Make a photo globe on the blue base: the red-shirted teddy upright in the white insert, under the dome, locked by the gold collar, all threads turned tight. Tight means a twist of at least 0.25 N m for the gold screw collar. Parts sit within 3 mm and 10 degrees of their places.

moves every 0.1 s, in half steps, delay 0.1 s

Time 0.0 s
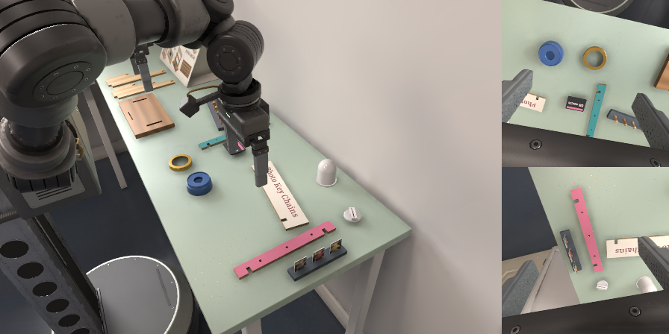C538 R495605381500600500455500590110e450528336 L429598464500600500455500589110e395520519

hold
B500500506
B500500520
R500500502 L500500502 B500500534
B500500538
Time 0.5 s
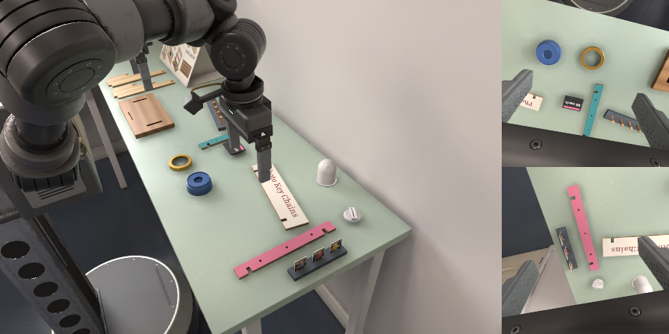C538 R497605386500600500452500588110e452528338 L427598466500600500452500588110e393520520

B500500527
hold
hold
hold
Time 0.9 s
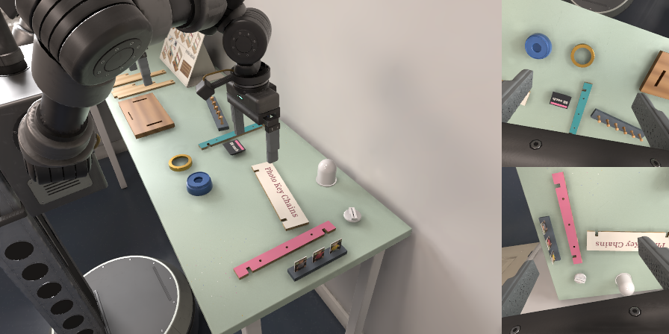C538 R499605396500600500446500584110e459528347 L425598471500600500446500584110e385520523

hold
hold
hold
hold
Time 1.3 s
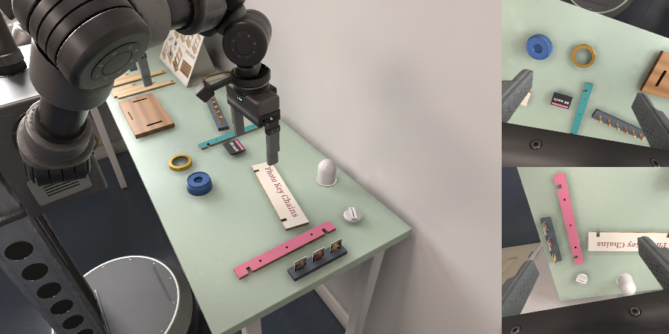C538 R499605395500600500447500585110e459528346 L425598471500600500447500585110e386520523

hold
R499500502508494500460 L490500520500496500500
R498498506516488501460 L478500545500490500500
R495496509531476501460 L463500574500486500500
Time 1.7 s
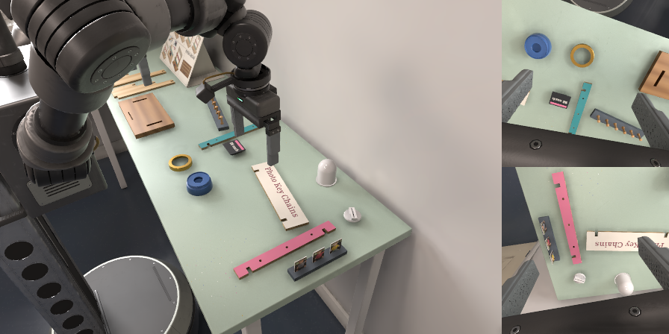C538 R499605395500600503445497583110e459528345 L424598473500600500445500584110e385520524

R494494513546466499460 L453500592500482500500
R495492515560458495460 L447500603500480500500
R500488515568454489460 L446500607500478500500
R504486516572454482469 L448498609502476501500e415514579
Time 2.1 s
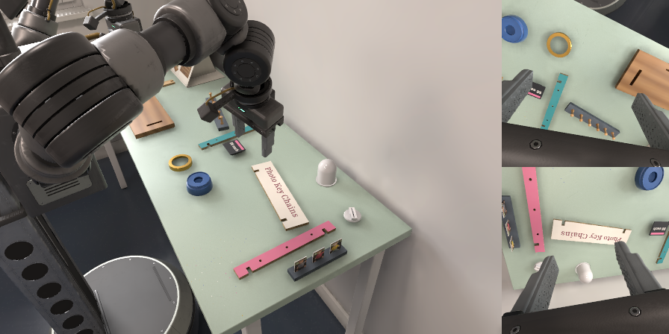C538 R498604398497594535427474563056e458540328 L415598491501600499435501576110e375522539

R508486515572456478500 L448500608501476502500e412514567
R510490516568460477500 L453500599501478502500e411504546
R514494515563464473500 L460500582501480502500e419502534
R518500518561468473500 L471498560502484501500
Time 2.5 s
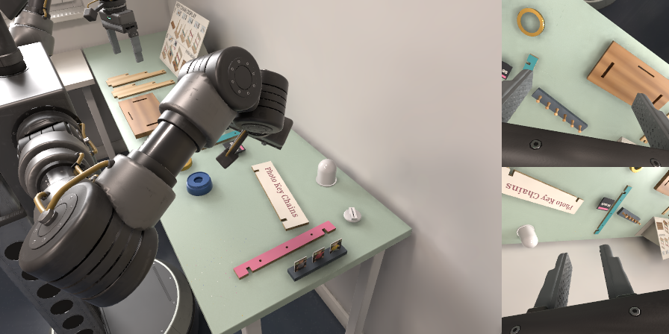C538 R500602401493568573409466524032e459571310 L405598511500600499424500565110e359524553

R523506522559470470500 L481498540502488501500
R532522539564466463500e524654524 L491500522502492501500
R538536553566464455500e519618527
R536548561555468458500e520574529
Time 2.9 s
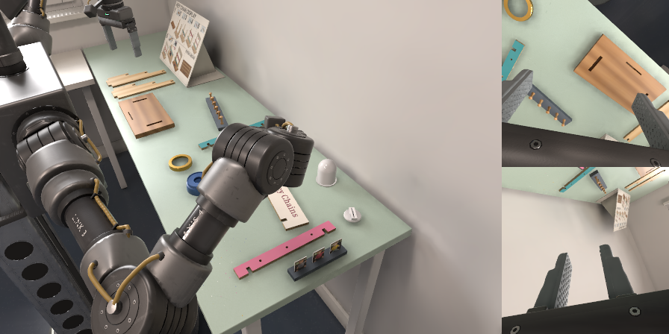C538 R505604407486535593402485491032e464604310 L402598518500600500420500559110e350525557

R527550561540474464500
R520552563528476465500
R516556564519476464500
R511560560512474460500
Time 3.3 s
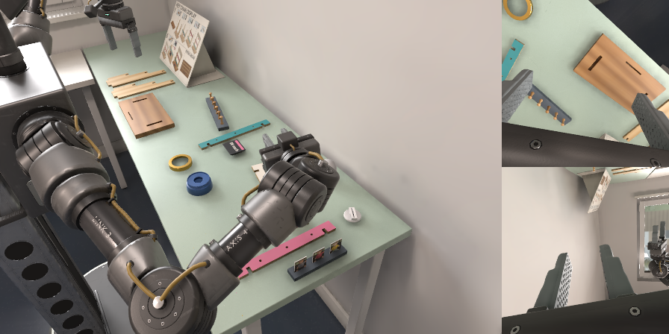C538 R510614418474515595405515471032e470616317 L402598518500600500420500559110e350525557

R508564555507472456500
R505564544505470449500
R505564531505470443500
R506560514505468437500
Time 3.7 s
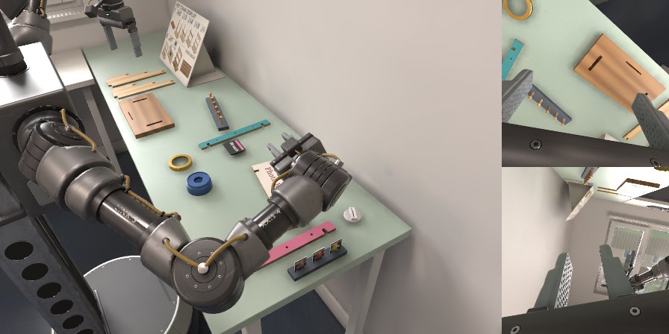C538 R512626428461520590422544456032e481617330 L402598518500600500420499559110e350525557

R508552502506466433500
R511542493508464431500e534436538
R514534488508464433500e526426531
R519526485508464433500e524424530
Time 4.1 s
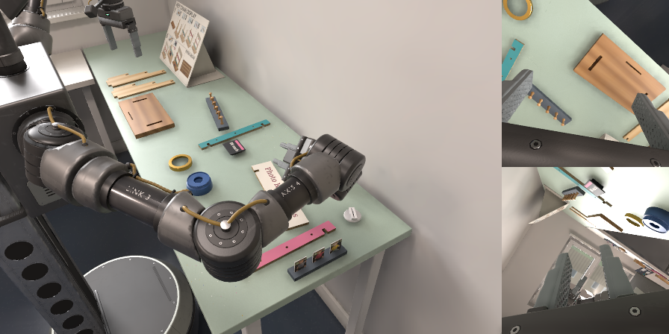C538 R514636429453535581460573445032e488609340 L402598518500600500420499559110e350525557

R524524484508462433500e522430538
R529524488508458433500e522426544
R537528488507456431500e520430550
R548534487502450425500e519428567
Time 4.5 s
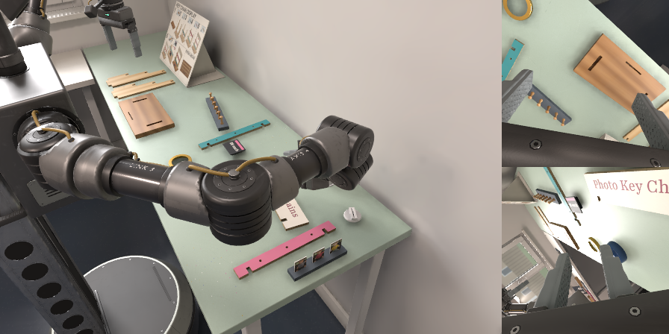C538 R519641426452552571511584446032e493595347 L402598518500600500420500559110e350526557

R559544487496446424500
R574560483487440421500
R589572475478436420500
R602582467465432422500e517478622
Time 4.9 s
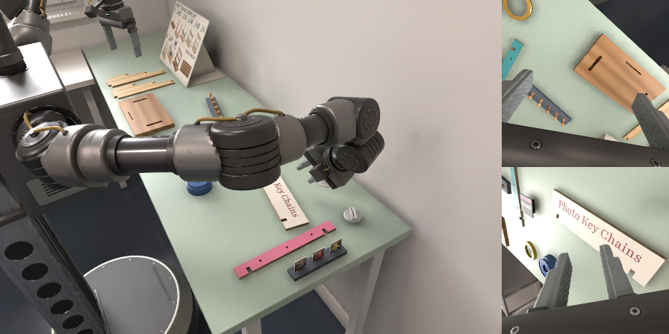C538 R529648424460573556561566456032e497582361 L402598518500600500420499559110e350525557

R609584458457434428500e514504626
R605582457452440439500e512530619
R596572458455448450500e506542602
R570552471462462465500e505538573
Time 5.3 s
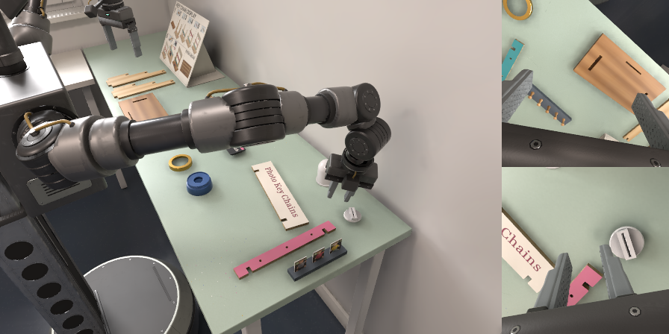C538 R550663416484597520596520482032e500581384 L402598518500600500420500559110e350525557

R544534480475476478500e501532544
R519520491487488488500e498520520
hold
hold
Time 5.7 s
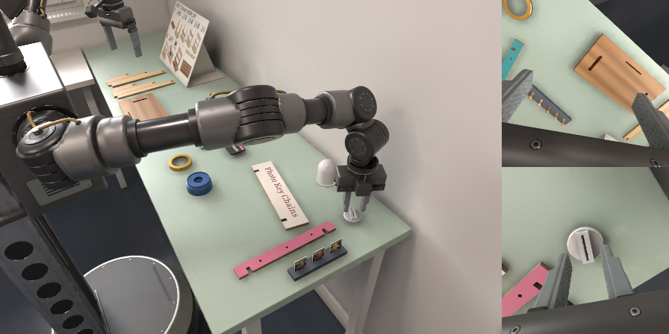C538 R560670412500600500600500499032e500587395 L402598518500600500420500559110e350525557

hold
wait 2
R500512500500504500492
R499524502500506500500
R499528502
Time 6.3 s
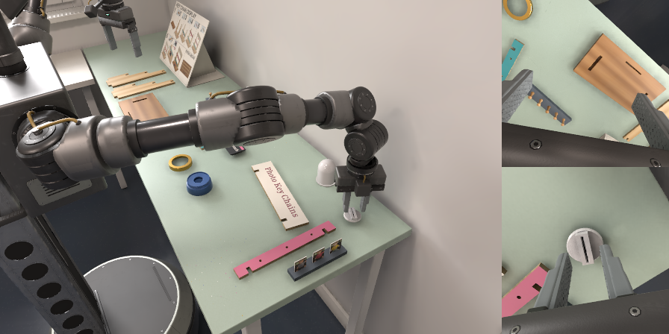C538 R560671412500600500600500499032e500588395 L402598518500600500420500559110e350525557

R499522502
R500510500
hold
R498500499
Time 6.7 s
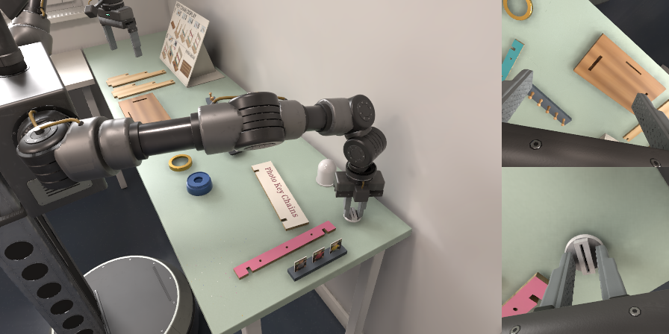C538 R560675412500600500600500497024e500591395 L402598518500600500420500559110e350525557

R500500500500500500487
R500500500
hold
hold
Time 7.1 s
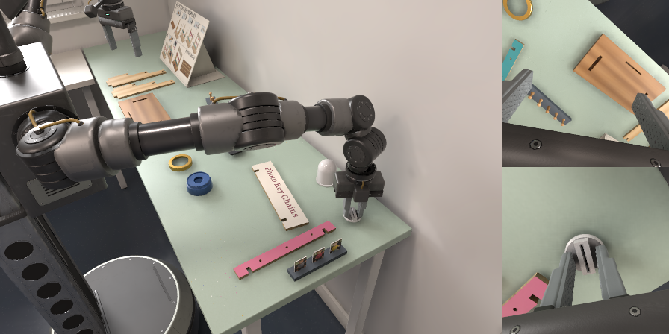C538 R560675412500600500600500497019e500591395 L402598518500600500420500559110e350525557

hold
hold
R500484500500498500497
R496464501500496500497
R481438507500492500497
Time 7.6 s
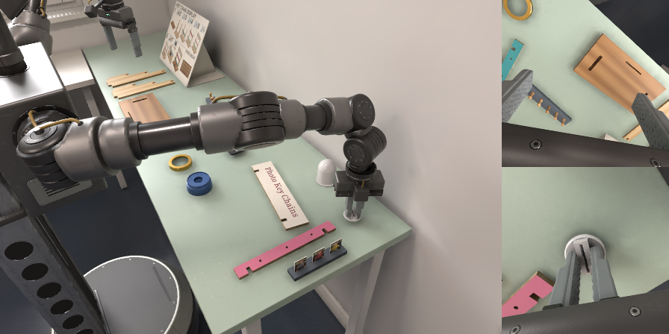C538 R560674412500600500600500498013e500590395 L402598518500600500420500559110e350525557

R460426513500490500497
R430432524500490500497
R404452533500488500497
R387472541500486500497
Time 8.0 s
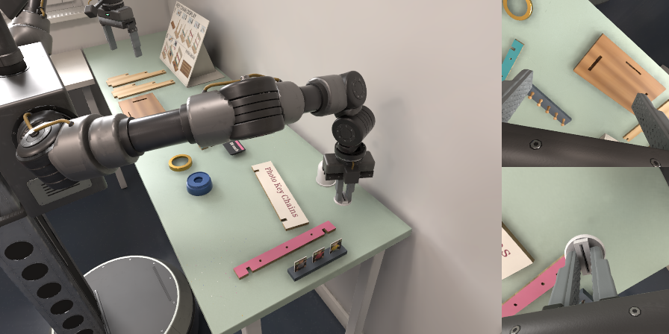C538 R550661415500600500600500504013e499578386 L402598518500600500420500559110e350525557

R383488541500486500497
R380498543499486502497
R380500543501484502497
R380500543501484502497e496488493
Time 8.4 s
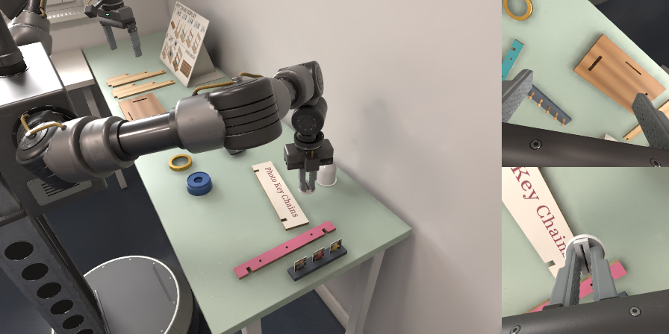C538 R531659422501600500599499512013e497573374 L402598518500600500420500559110e350525557

R380502543499484502497e494472506
R378502544499484502497e494472525
R378502542499482502497e496478532
R378502542499482502497
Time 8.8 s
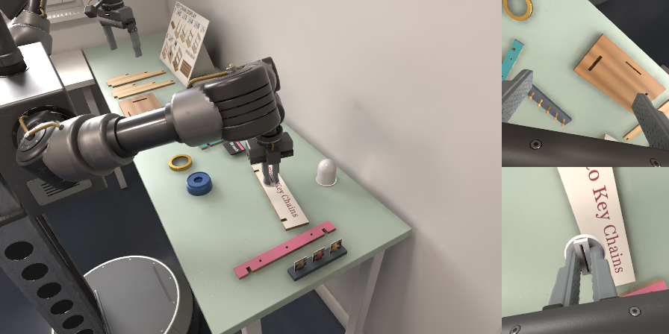C538 R508659431501600500597499523013e496568375 L402598518500600500420499559110e350525557

R380502543499484502497
R380502543499486504497
R378502544501486504497
R378502544501486502497
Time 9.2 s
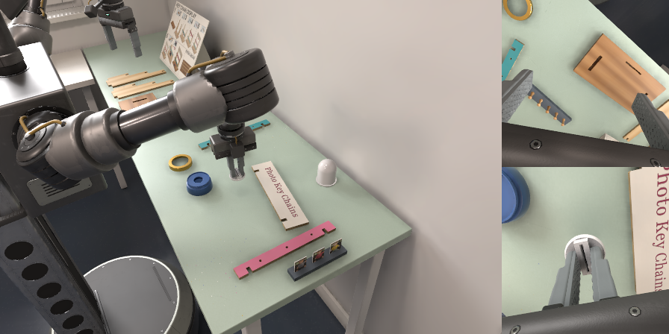C538 R482659440501600500594499535013e496566384 L402598518500600500420499559110e350525557

R383506541499486502497e484486600
R397514535499488502497
R415520531499490502497
R444526518499492502506
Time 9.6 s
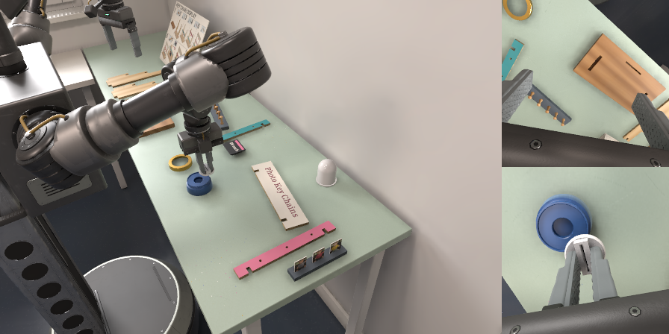C538 R460660448501600500590499543013e494564403 L402598518500600500420500559110e350525557

R469526512500494500500
R489520503500496500500
R498508501
hold
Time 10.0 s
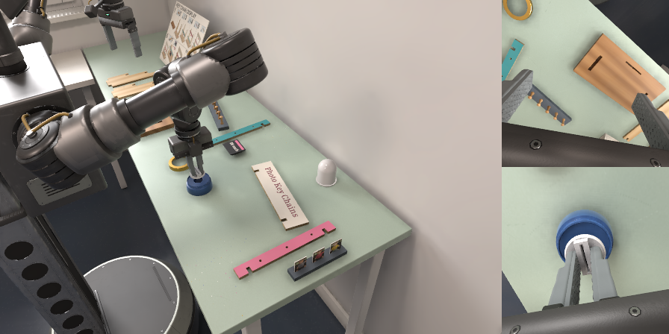C538 R454665450500600500588500547013e492567412 L402598518500600500420500559110e350525557

hold
R499510498
R499520496
R499522498
R500516500
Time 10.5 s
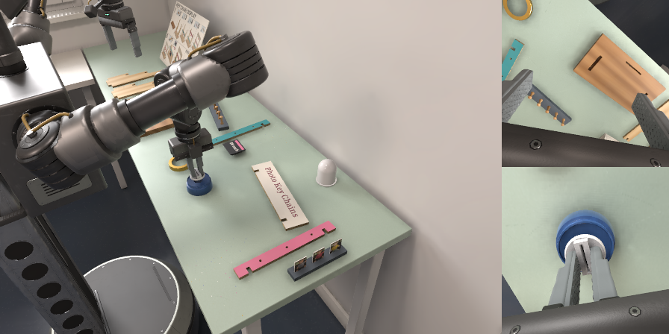C538 R454667450500600500588500547013e493569412 L402598518500600500420500559110e350525557

R500514500
R500512500
hold
R500502500
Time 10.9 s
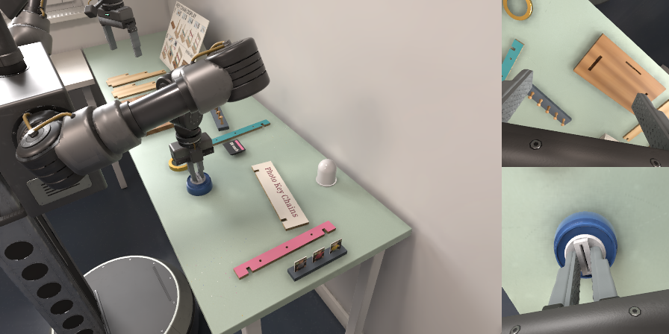C538 R454669450500600500588500547013e493572413 L402598518500600500420500559110e350525557

hold
hold
R500502500500500500511
hold
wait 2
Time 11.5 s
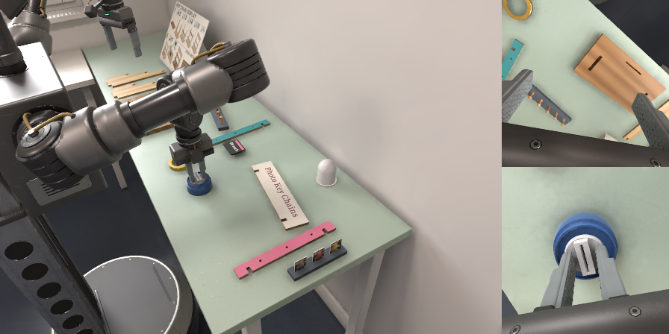C538 R454670450500600500588500547024e493572413 L402598518500600500420500559110e350525557

R500492500502504501500
R501476498502512501500
R515466486500520500496
R538464464500528500500
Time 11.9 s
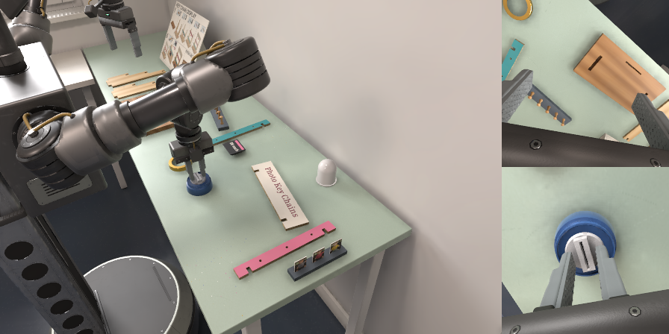C538 R454667449500600501591500542024e493571412 L402598518500600500420500559110e350525557

R564474440500534500500
R582486423500540500500e518494372
R591496415500544500500e513504364
R593500416500546500500e503508367
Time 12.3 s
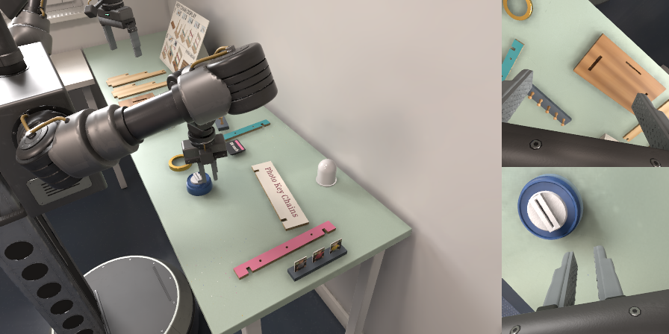C538 R465663440500600500597500523020e496568394 L402598518500600500420500559110e350525557

R590500417498550499500
R590500417498552499500
R591500415500554500500
R593500416500554500500
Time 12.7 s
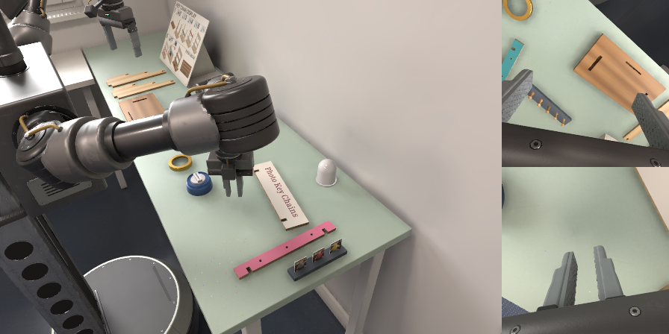C538 R485663421500600500599500486020e496570369 L402598518500600500420500559110e350525557

R593500414498554499500e477516411
R590500417498554499500e477512426
R590500417499554498500e477516432
R592498417499552498500e480516448
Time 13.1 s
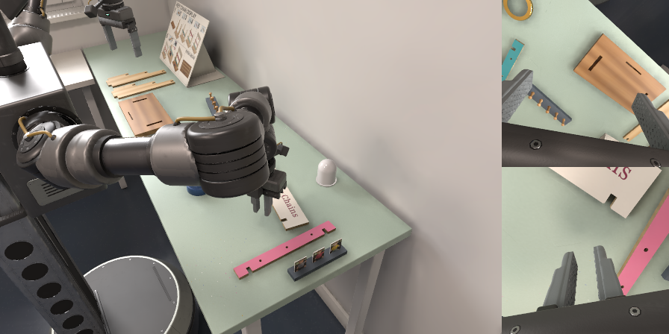C538 R501663406499600500589501455020e491574350 L402598518500600500420500559110e350525557

R593500415499548498500e483514459
R592500417500546500500e487512469
R586500424501542498500e491508481
R575498433499536498500e497506491
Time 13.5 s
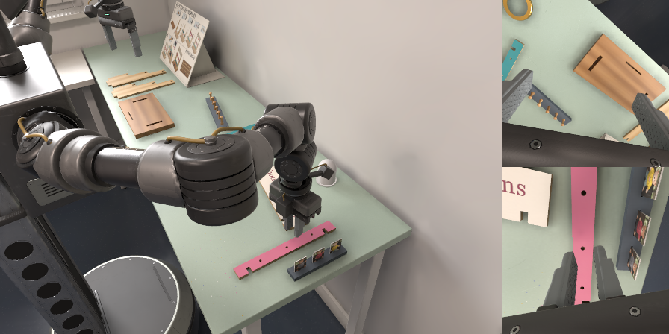C538 R521663388499600501566501425020e488577341 L402598518500600500420500559110e350525557

R560500447499532498500
R540506464498526499500
R525508480498518499500
hold
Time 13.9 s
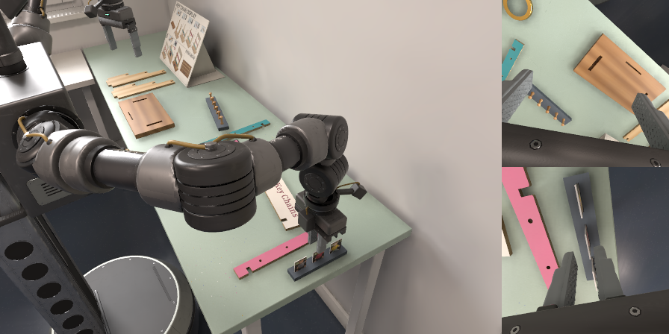C538 R531664378499600500549501413020e487579339 L402598518500600500420500559110e350525557

hold
hold
hold
hold
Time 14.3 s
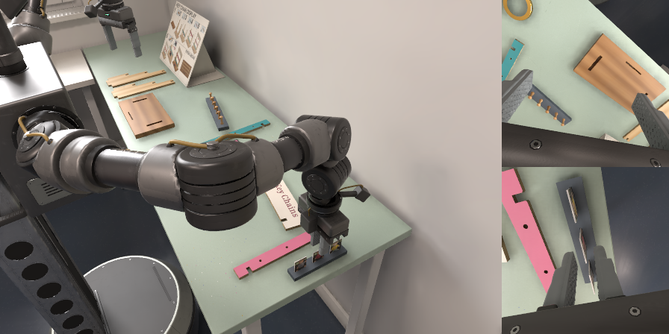C538 R532664378500600500548500412020e488579340 L402598518500600500420500559110e350525557

R499516502500502500496
R499530504
R497540503
R499536502
R500530500
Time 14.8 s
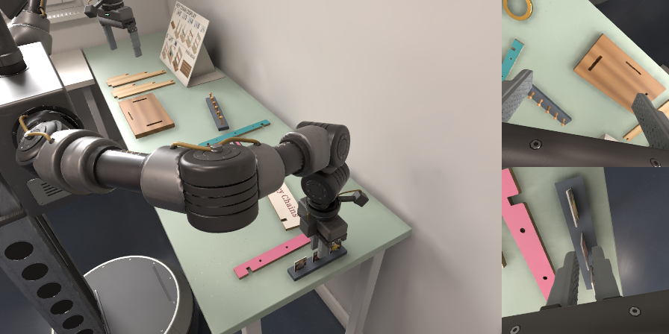C538 R532669378500600500547500412016e488581340 L402598518500600500420500559110e350525557

R500522500
hold
R500504500501500498497
hold
